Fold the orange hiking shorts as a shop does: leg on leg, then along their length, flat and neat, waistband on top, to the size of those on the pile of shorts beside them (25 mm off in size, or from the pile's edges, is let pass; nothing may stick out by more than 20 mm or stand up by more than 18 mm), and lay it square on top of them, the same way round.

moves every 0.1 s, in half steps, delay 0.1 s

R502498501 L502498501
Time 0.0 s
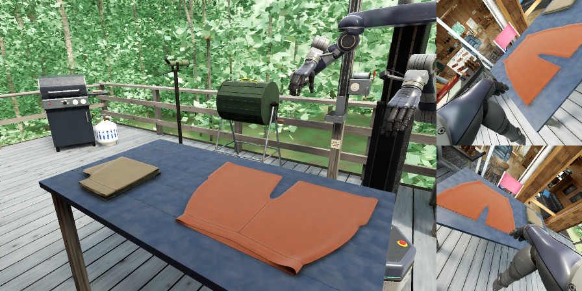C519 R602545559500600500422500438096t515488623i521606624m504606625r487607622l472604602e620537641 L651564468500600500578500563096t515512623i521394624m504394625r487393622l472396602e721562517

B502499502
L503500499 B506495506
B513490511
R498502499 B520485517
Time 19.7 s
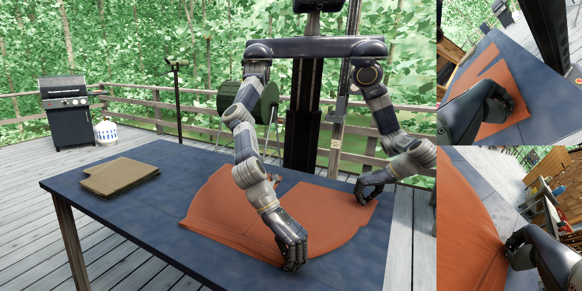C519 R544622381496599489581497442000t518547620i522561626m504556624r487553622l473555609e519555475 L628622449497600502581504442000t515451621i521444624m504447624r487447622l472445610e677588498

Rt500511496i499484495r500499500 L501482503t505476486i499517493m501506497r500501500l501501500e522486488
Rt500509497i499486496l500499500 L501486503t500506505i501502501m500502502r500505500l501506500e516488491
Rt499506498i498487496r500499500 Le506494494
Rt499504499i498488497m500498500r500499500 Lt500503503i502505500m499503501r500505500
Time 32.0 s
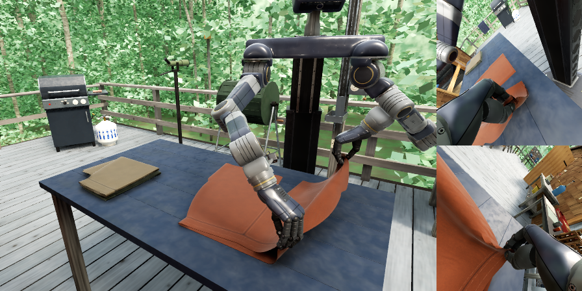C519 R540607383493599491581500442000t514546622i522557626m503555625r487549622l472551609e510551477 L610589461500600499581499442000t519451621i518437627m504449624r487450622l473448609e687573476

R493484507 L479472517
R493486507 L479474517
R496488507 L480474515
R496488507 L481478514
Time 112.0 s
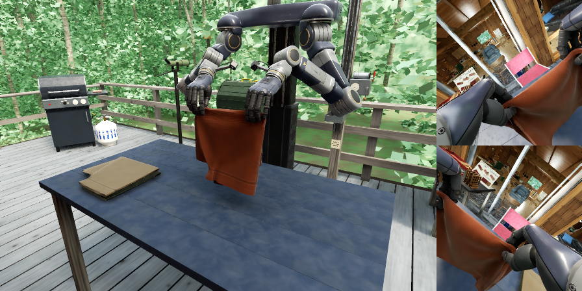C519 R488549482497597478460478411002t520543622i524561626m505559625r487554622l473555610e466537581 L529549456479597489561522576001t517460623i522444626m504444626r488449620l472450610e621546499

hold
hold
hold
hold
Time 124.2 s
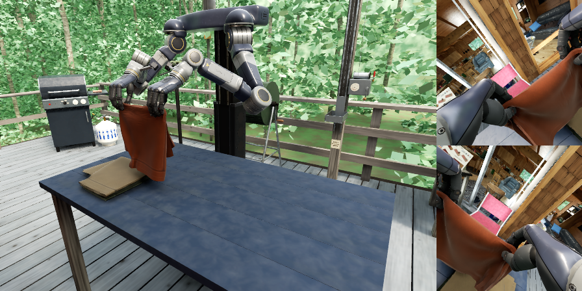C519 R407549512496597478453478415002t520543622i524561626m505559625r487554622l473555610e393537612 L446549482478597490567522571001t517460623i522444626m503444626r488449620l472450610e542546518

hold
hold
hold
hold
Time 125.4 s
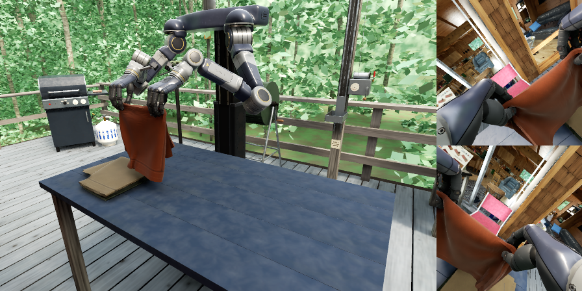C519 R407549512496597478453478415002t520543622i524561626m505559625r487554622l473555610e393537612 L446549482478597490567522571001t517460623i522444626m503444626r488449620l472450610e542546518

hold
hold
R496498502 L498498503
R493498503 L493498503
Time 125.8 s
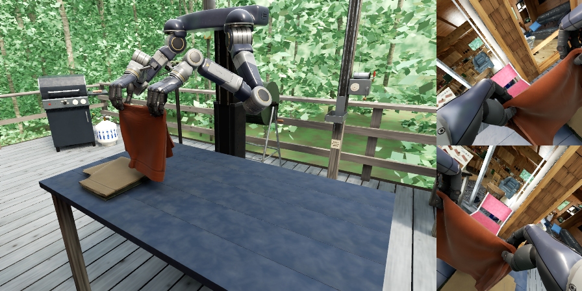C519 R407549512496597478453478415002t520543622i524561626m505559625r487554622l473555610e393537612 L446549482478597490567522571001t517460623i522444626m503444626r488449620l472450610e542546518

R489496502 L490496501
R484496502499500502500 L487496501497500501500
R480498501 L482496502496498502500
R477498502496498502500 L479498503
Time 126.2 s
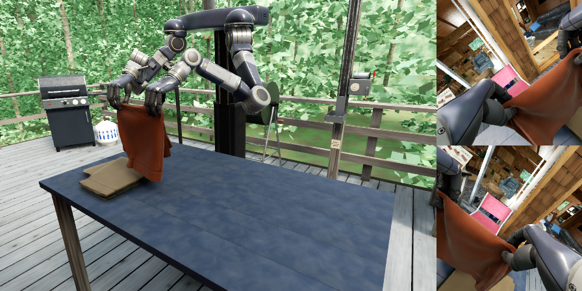C519 R405549512495597478453478415002t520543622i524561626m505559625r487554622l473555610e393537613 L444549482478597490567523570001t517460623i522444626m503444626r488449620l472450610e540546516

R473496501 L476498500499498502500
R471496500 L473496501498498503500
R468496498498498503500 L469496499496498502500
R465496498495498504500 L468496498496498502500
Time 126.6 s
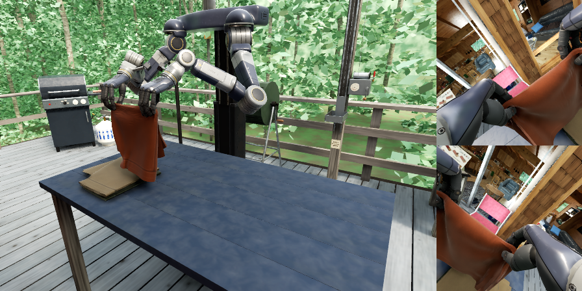C519 R399549511495597476454476414002t520543622i524561626m505559625r487554622l473555610e392537615 L438549482476596488566525571001t517460623i522444626m503444626r488449620l472450610e536545514

R461496498 L465496498496498502500
R459496497496498502500 L461496498496498502500
R457498493497498505500e487488508 L460496495495498504500
R455498492495498504500e488486507 L458496494495498504500
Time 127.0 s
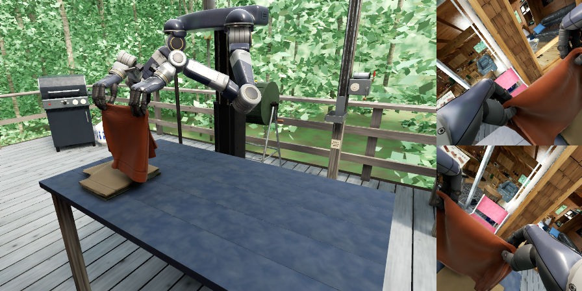C519 R390548509493596473456473414002t520543622i524561626m505559625r487554622l473555610e391536618 L429548481475596485564528572001t517460623i522444626m503444626r488449620l472450610e529543511

R455496492495498504500e489488505 L457496493497498505500
R453496490495498504500 L456496490497498505500
R452498489495498504500 L456498490495498504500
R450496488495498504500 L455496489495496504500e464482485
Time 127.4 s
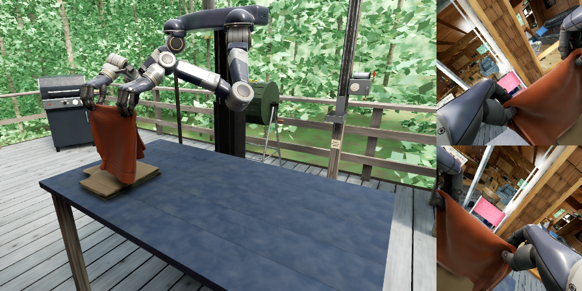C519 R379548506491595470458469414002t520543622i524561626m505559625r487554622l473555610e388533619 L419548478473595482562531572001t517460623i522444626m503444626r488449620l472450610e522540508

R451496487495498504500 L456498487495496504500e463480487
R452498485495498504500 L457498485495498504500e465482491
R453498483495498504500 L458498484495498504500e466484494
R455498482497498505500 L459498482495496504500e463482494
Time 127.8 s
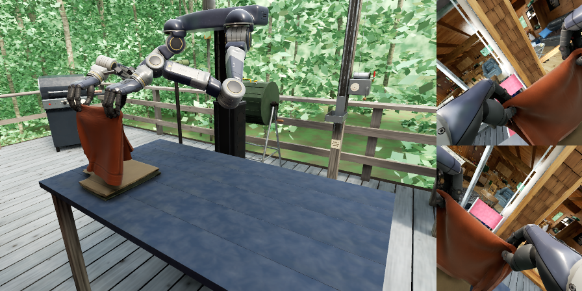C519 R368548503489594467461465415002t520543622i524561626m505559625r487554622l473555610e386531618 L408548475471593478560535572000t517460623i522444626m503444626r488449620l472450610e514536506

R455496482497498505500 L460498480495496504500
R457496481494500506500 L461498479494498506500
R458498479494500506500 L461498479494500506500
R460500478494500506500 L464498478495500504500
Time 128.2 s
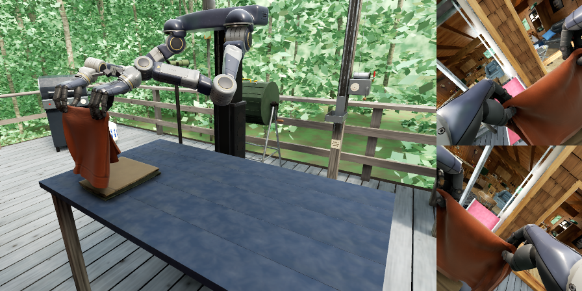C519 R358548498487592464463462415002t520543622i524562626m505559625r487554622l473555610e384527615 L398548470469591474558540572000t517460623i522444626m503444626r488449620l472450610e507533505

R461498479494500506500 L467498478495500504500
R463498480495500504500 L468498476492498504500
R466500479495500504500 L471500475i497524489
R466500479495502504500e496478473 L472500477495500504500
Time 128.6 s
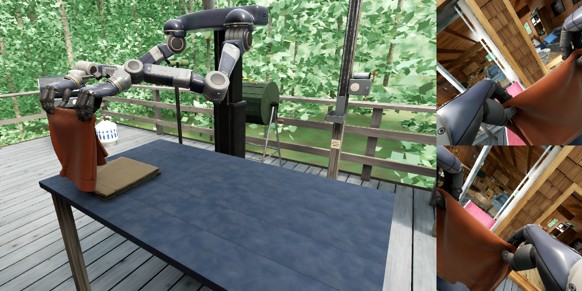C519 R349548492484590460464457417002t520543622i524562626m505559625r487554622l473555610e384524610 L389548465466589471556544570000t517460623i522444626m503444626r488449620l472450610e500530505

R468500479495502504500 L474500478495500504500
R472500481495500504500 L477500477495500504500
R475500483495500504500 L481500478495500504500
R478498485 L485500480
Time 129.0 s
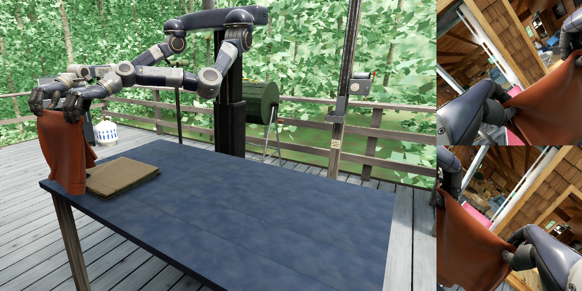C519 R341549487482589457465454418002t520544622i524562626m505559625r487553622l473555610e383520605 L382549460464588468555548568001t516460623i521444626m503445626r488449620l472450610e494526506

R482498488496500502500 L488498482496498502500e478480500
R483500489496502502500 L490500483
R487500491498502503500 L493500486
R490498493498500503500 L497500486499500502500
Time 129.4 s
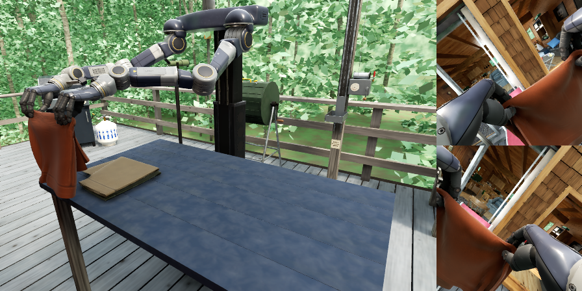C519 R336549483481587455466451420002t520544622i525562626m505559625r487553622l473555610e384518600 L377549456463586466555550567001t516460623i521444626m503445626r488449620l472450610e489523506

R495498497 L501500488
R498498499 L503498492497498501500
R500496500 L506498494l500501500
hold
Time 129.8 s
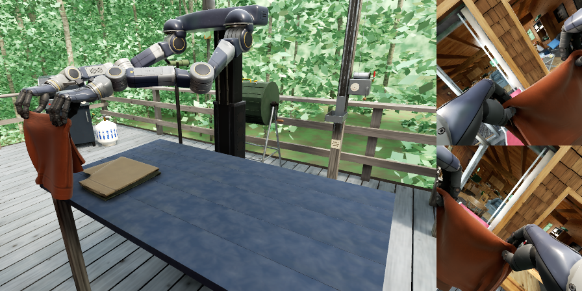C519 R334549481480586454467450420002t520544622i525562626m505559625r487553622l473555610e385517597 L375549454462586465554551567001t516460623i521444626m503445626r488449620l472450610e487522507

Rt500529484
hold
hold
Rm500489495
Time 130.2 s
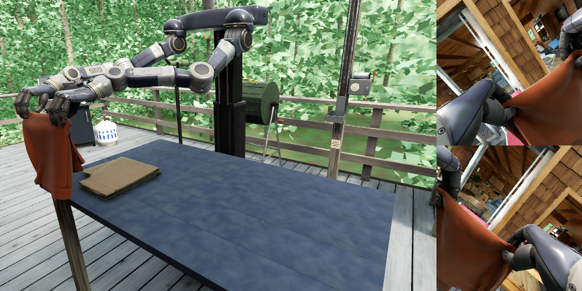C519 R334549480480586454467450420002t520544622i525562626m505559625r487553622l473555610e386517596 L375549454462585465554552567001t516460623i521444626m503445626r488449620l472451610e487522507

Ri495476490
hold
hold
hold
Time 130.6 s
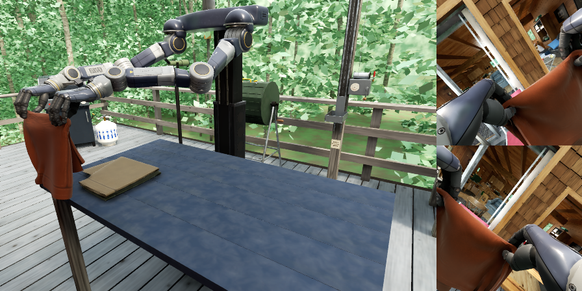C519 R334549480480586454467450420001t520545622i518563626m504558625r487553622l473555610e386517596 L375549454462585465554552567001t516460623i521444627m503445626r488449620l472451610e487522507

hold
hold
hold
hold
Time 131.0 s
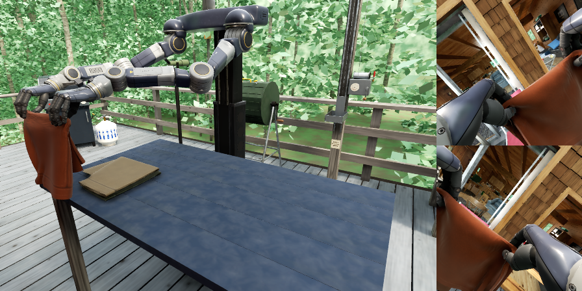C519 R334549480480586454467450420000t520545622i516563626m504558625r487553622l473555610e386517596 L375549454462585465554552567001t516460623i521444627m503445626r488449620l472451610e487522507

hold
hold
hold
hold
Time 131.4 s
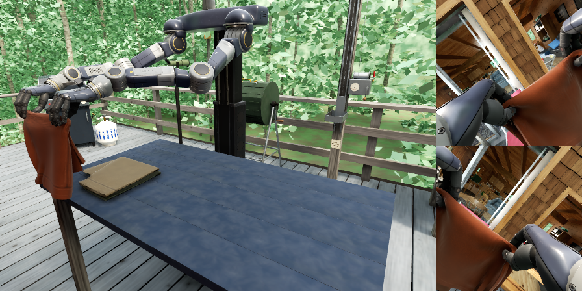C519 R334549480480586454467450420000t520545622i516563626m504558625r487553622l473555610e386517596 L375549454462585465554552567001t516460623i521444627m503445626r488449620l472451610e487522507

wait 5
R503502507 L509502497
R503512507e499510497 L509512497e498510499
R504526505e499524497 L509528497e498526499
R502538504e502538494 L511542495e500538500
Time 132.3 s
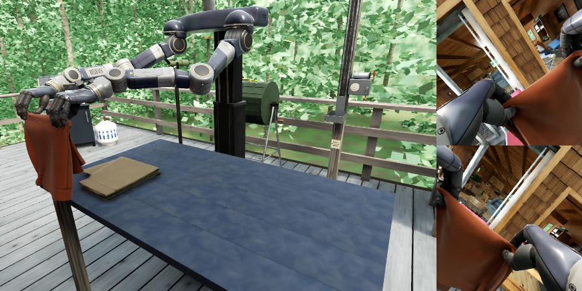C519 R334552481480586454467450420000t520545622i516563626m504558625r487553622l473555610e385518596 L375551454462585465554552567001t516460623i521444627m503445626r488449620l472451610e487522507

R502546504e504546493 L511550495e499542502
R503552507e507548493 L509556497e498546503
R503546507e503544495 L509548497e498542503
R503540507e503540495 L509540497e500540500
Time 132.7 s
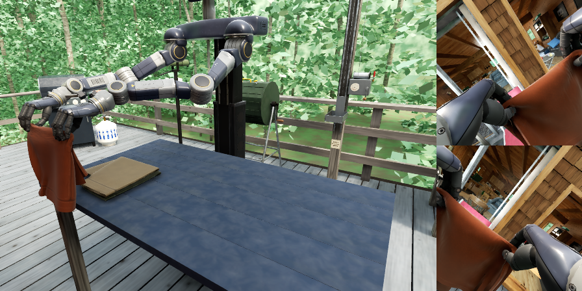C519 R334563480480586454467450420000t520545622i516563626m504558625r487553622l473555610e386528596 L375563454462586465554551567001t516460623i521444627m503445626r488449620l472451610e487532508

R503534507e501538496 L509536497e498538499
R504534505e501538496 L509536497e498538499
R502538504e502540494 L509540497e498540499
R501540506e503542495 L509540497e498540499
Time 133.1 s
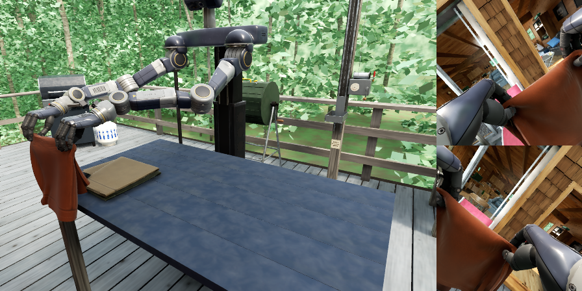C519 R334572480480586454467450420000t520545622i516563626m504558625r487553622l473555610e386537596 L375571454462585465554552567001t516460623i521444627m503445626r488449620l472451610e487541508

R501530506e499538497 L509532497e499536497
R504516505e498524499 L509518497e499524497
hold
hold
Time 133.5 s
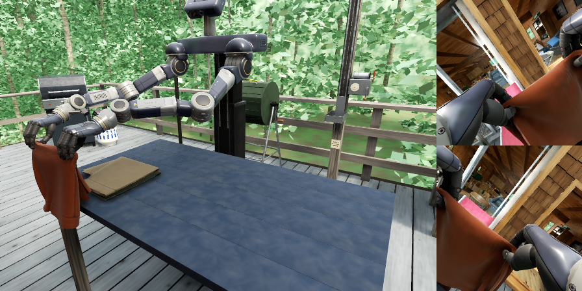C519 R334578480480586454467450420000t520545622i516563626m504558625r487553622l473555610e385545596 L375577454462585465554552567001t516460623i521444627m503445626r488449620l472451610e487550507

R503496507
hold
hold
hold
L511500495
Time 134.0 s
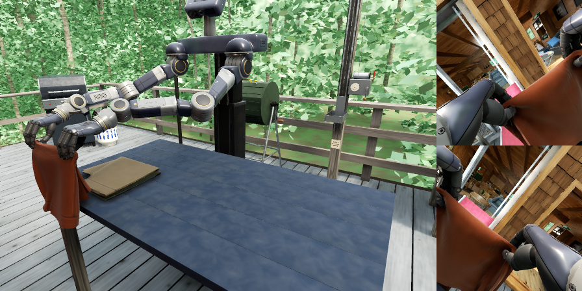C519 R334578480480586454467450420000t520545622i516563626m504558625r487553622l473555610e385545596 L375577454462585465554552567001t516460623i521444627m503445626r488449620l472451610e487549507

hold
R504498508 L513500499
R508498513 L515500503
R512498515 L517500507
R512498518 L520500509
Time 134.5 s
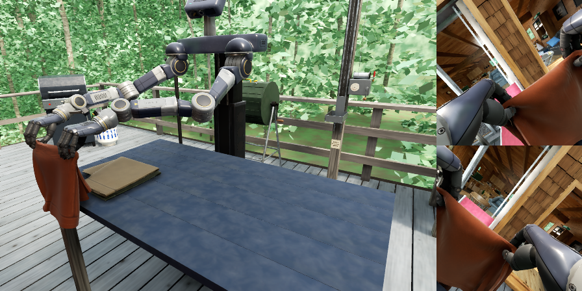C519 R334578481480586454467450420000t520545622i516563626m504558625r487553622l473555610e385545597 L375577455462585465554552567001t516460623i521444627m503445626r488449620l472451610e487550507

R514498519 L522502510
R515498520 L522502510
R516500523 L523502513
R516500523 L524502514
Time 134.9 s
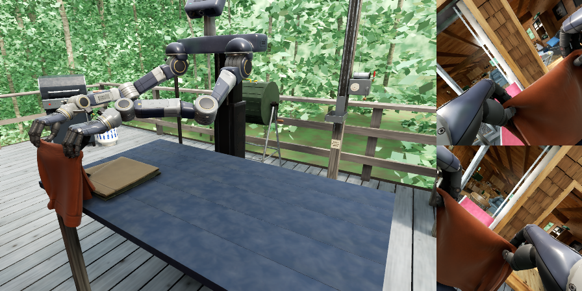C519 R337577484480586454467449420000t520545622i516563626m504558625r487553622l473555610e384547602 L378577458461585465554552567001t516460623i521444627m503445626r488449620l472451610e490553507

R518500524 L524502514
R518500524 L523502516
R519500525e499512523 L525502517
R519500525e500512524 L527502518
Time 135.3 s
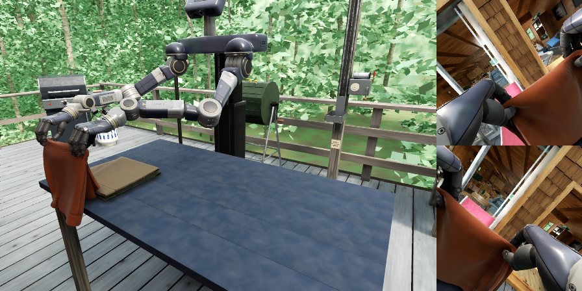C519 R340578488480586454467449420000t520545622i516563626m504558625r487553622l473555610e384551608 L381578462462585465554552567001t516460623i521444627m503445626r488449620l472451610e494556507

R518502527e503516524 L527504518
R518502527e504516522 L525504520
R520502528e506518523 L525504520
R520502528e508518524 L527504521
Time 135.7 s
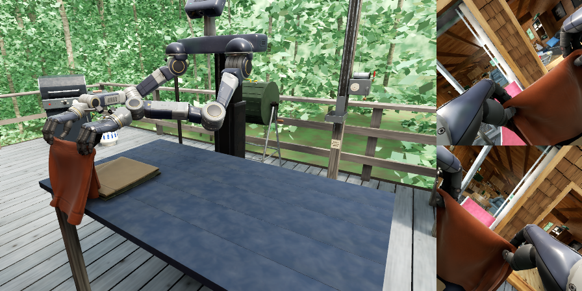C519 R344578493480586454467449420000t520545622i516563626m504558625r487553622l473555610e384554613 L385578467461585465554552567001t516460623i521444627m503445626r488449620l472451610e497560508

R520502528e509518523 L527504521
R520502528e509518523 L527506521
R518504527e510518521 L524506521
R518504527e510518521 L524506521
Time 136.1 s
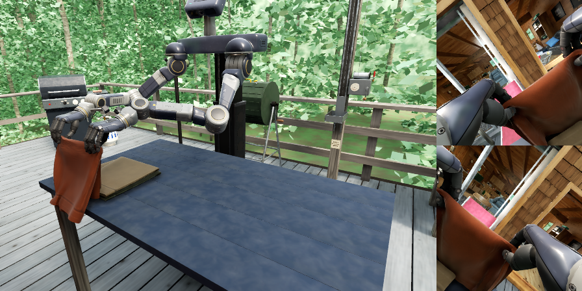C519 R348579499480586454467449420000t520545622i516563626m504558625r487553622l473555610e386559619 L389579472461585465554552566001t516460623i521444627m503445626r488449620l472451610e501563509

R518506527e510516521 L525506520
R518506527 L525506520
R517506526 L525506520
R515506524 L524508518
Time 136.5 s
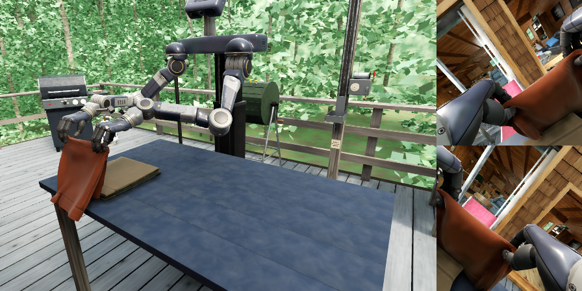C519 R351581504480586454467449420000t520545622i516563626m504558625r487553622l473555610e388563624 L392581477462585465554552566001t516460623i521444627m503445626r488449620l472451610e504567511

R516504523 L522506517e512506503
R516506523 L522508517
R514506522 L522506515
R514504519 L520506513
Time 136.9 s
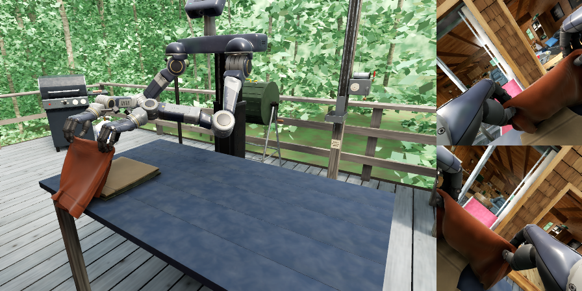C519 R354582508480586454467450420000t520545622i516563626m504558625r487553622l473555610e391566628 L395582482461585465554552566001t516460623i521444627m503445626r488449620l472451610e507569513

R512504518 L520506513
R512504518 L518506512
R510504517 L517504511
R509502516 L516504508
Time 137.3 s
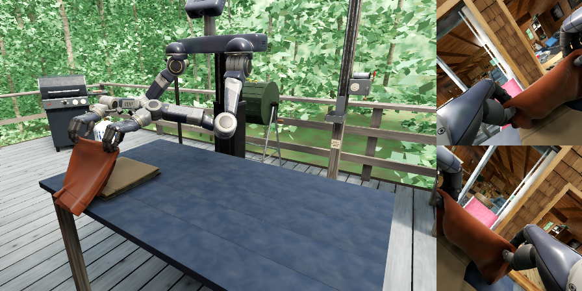C519 R357584511480586454467450420000t520545622i516563626m504558625r487553622l473555610e394569631 L398584485462585465554552567001t516460623i521444627m503445626r488449620l472451610e509571515

R507502512 L514504507
R504500508
hold
hold
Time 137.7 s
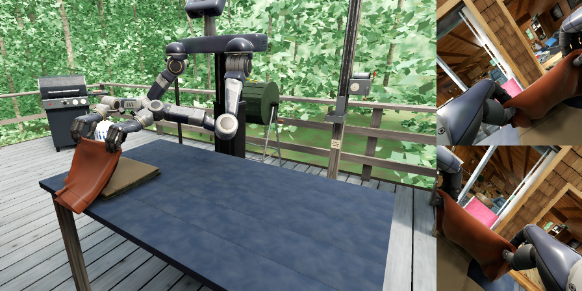C519 R358584513480586454467450420000t520545622i516563626m504558625r487553622l473555610e395570632 L399584487462585465554552566001t516460623i521444627m503445626r488449620l472451610e510573516

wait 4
R503500507 L512502501
R507504512 L514506504
R510506514 L516508508
R510506514 L518508509
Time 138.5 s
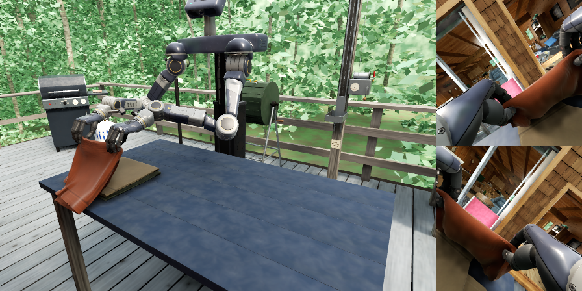C519 R359585514480586454467450420000t520545622i516563626m504558625r487553622l473555610e396571633 L400585488462585465554552566001t516460623i521444627m503445626r488449620l472451610e511573516

R510508517 L517510511
R510510517 L517510511
R512510518 L518512512
R511510519 L519512515501498498500e511508505
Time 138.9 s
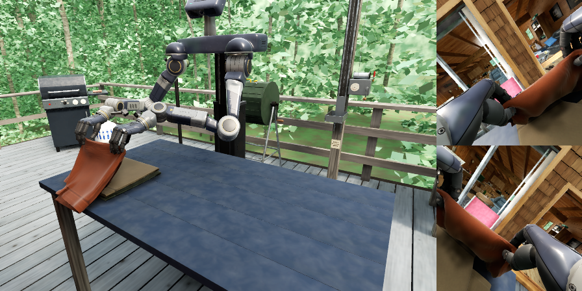C519 R361588517480586454467450420000t520545622i516563626m504558625r487553622l473555610e399573636 L402587491462585465554552566001t516460623i521444627m503445626r488449620l472451610e513576519

R513512521 L519512515
R513512521e516510516 L519512515
R514510519499502502500e516508516 L522512515
R514510519e517508514 L522512515
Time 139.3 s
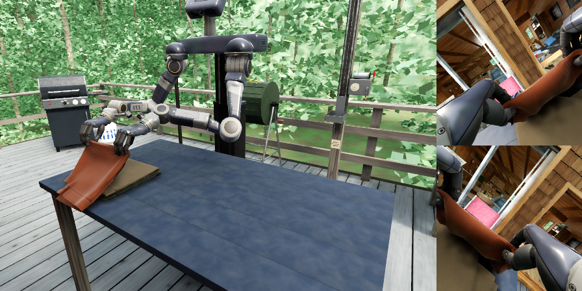C519 R363591521480586454467450420000t520545622i516563626m504558625r487553622l473555610e403576639 L404590494462586465554551567001t516460623i521444627m503445626r488449620l472451610e515578521

R513510521e518510512 L519514515
R511510519e519510511 L519512515
R510510517 L520512513
R512510518 L518510512
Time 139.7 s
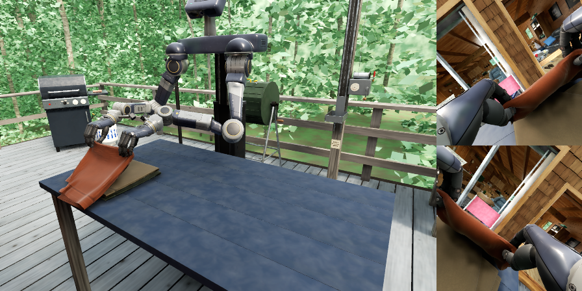C519 R366593524479586453467449421000t520545622i516562626m504558625r487553622l473555610e407578642 L407593498462586465554551567001t516460623i521444627m503445626r488449620l472451610e518580524

R510508517 L517510511
R509508516 L516510508
R507506514 L516510508
R507504512 L513506509
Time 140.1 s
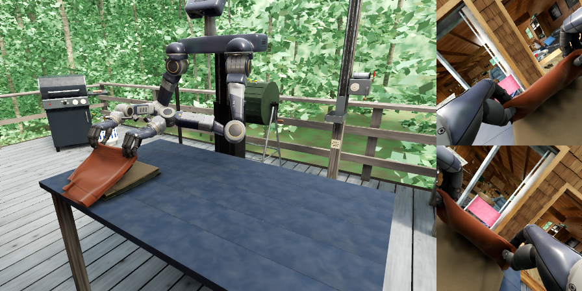C519 R368596527479586453467449421000t520545622i516563626m504558625r487553622l473555610e411580645 L409596501462586465554551567000t516460623i521444627m503445626r488449620l472451610e520582527

R504502508 L511504505
hold
L507498497
R501496503
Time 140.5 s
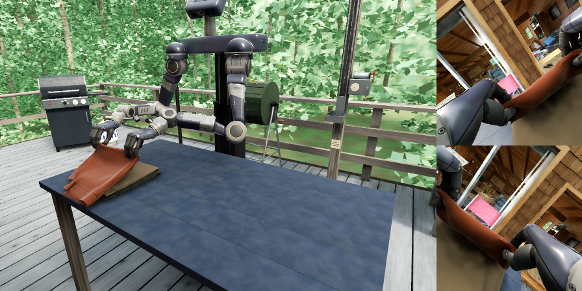C519 R369597528479586453467449421000t520545622i516562626m504558625r487553622l473555610e413580646 L410597502462586465554551567000t516460623i521444627m503445626r488449620l472451610e521583529

hold
R502496504
R503500507 L509502501
R504502508 L511504502
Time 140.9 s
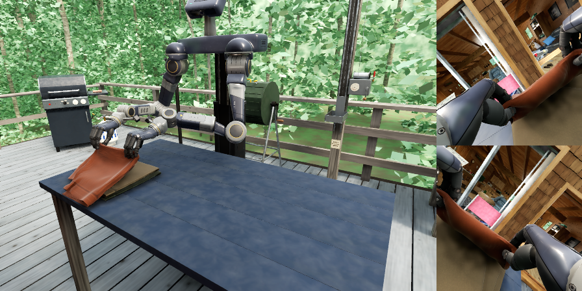C519 R369597528479586453467449421000t520545622i516562626m504558625r487553622l473555610e413580646 L410597502462586465554551567000t516460623i521444627m503445626r488449620l472451610e521583529

R504504508 L511506505
R505506511 L513508506
R507508512 L513510506
R508508513 L513510509
